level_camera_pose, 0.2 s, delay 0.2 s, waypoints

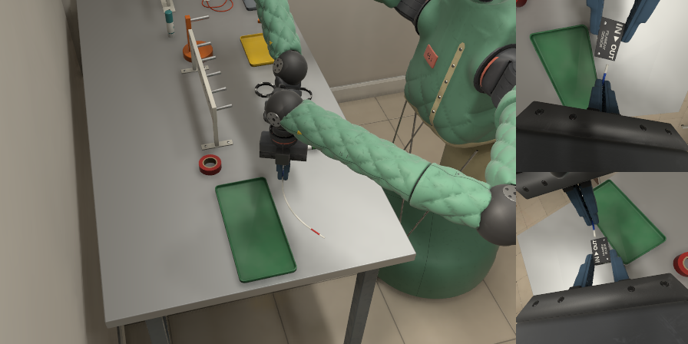R 57 1102 1109, -8 70 -70, -99 0 12, 29. L 53 1100 1021, 0 100 0, 99 0 -13, 3. Camera 2021, -1 73 68, 100 1 0
R514775527492570430401500512029 L513775505500600500599500487003

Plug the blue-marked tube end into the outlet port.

R514775527492570429401500512000 L513775506500600500599500488000
